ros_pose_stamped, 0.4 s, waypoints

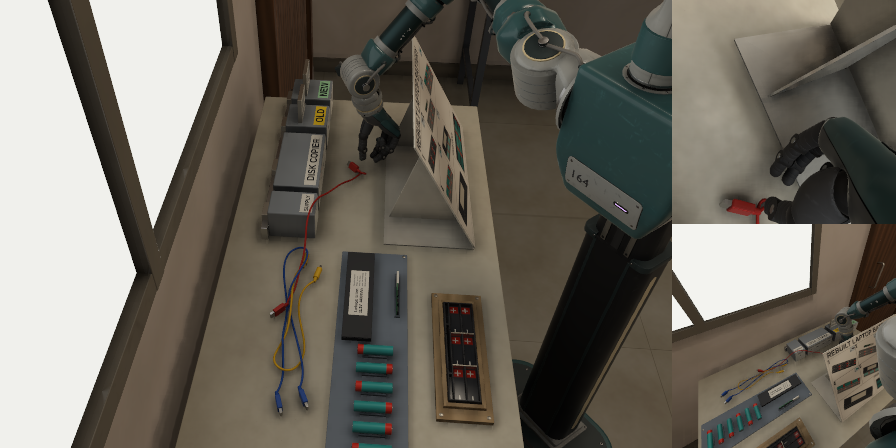R 101 -554 44, 34 3 -94, -93 15 -33, 18, tips 15 30 125, 24 63 125, 6 63 126, -10 40 66, -21 39 60. Base. Camera 825 388 1012, -39 -58 -71, -83 55 1
pose: {position: {x: 0.1010, y: -0.5544, z: 0.0441}, orientation: {x: -0.644, y: 0.744, z: -0.101, w: 0.143}}
gripper: {position: 0.0177}
thumb: {thumb_x: 0.0146, thumb_y: 0.0300, thumb_z: 0.1250}
index: {index_x: 0.0238, index_y: 0.0629, index_z: 0.1255}
middle: {middle_x: 0.0064, middle_y: 0.0625, middle_z: 0.1256}
ring: {ring_x: -0.0098, ring_y: 0.0405, ring_z: 0.0659}
little: {little_x: -0.0210, little_y: 0.0394, little_z: 0.0598}
base: {forward: 0.0000, left: 0.0000, turn_left: 0.000}

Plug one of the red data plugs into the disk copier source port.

pose: {position: {x: 0.1039, y: -0.5643, z: 0.0389}, orientation: {x: -0.700, y: 0.692, z: -0.089, w: 0.152}}
gripper: {position: 0.0175}
thumb: {thumb_x: 0.0147, thumb_y: 0.0297, thumb_z: 0.1250}
index: {index_x: 0.0238, index_y: 0.0623, index_z: 0.1255}
little: {little_x: -0.0216, little_y: 0.0394, little_z: 0.0593}
base: {forward: 0.0000, left: 0.0001, turn_left: 0.000}
